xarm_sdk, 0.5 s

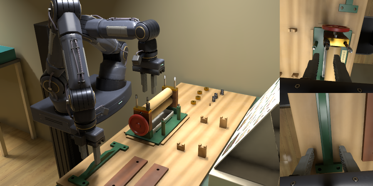R 376 -385 67, 0 1 -100, 100 0 0, 49. L 452 -111 229, 0 0 -100, -100 0 0, 27. Base. Camera 995 -989 691, -50 76 -42, 84 54 -5
right.set_servo_cartesian([376.5, -385.2, 67.1, 180.0, -0.3, 90.0])
right.set_gripper_position(379)
left.set_servo_cartesian([451.7, -110.9, 228.9, -179.9, 0.0, -90.1])
left.set_gripper_position(212)
base.move(0.0, 0.0, 0.0)

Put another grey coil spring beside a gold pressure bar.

right.set_servo_cartesian([376.6, -385.2, 67.0, 180.0, -0.3, 90.0])
left.set_servo_cartesian([452.5, -1.5, 230.9, -180.0, 0.1, -90.1])
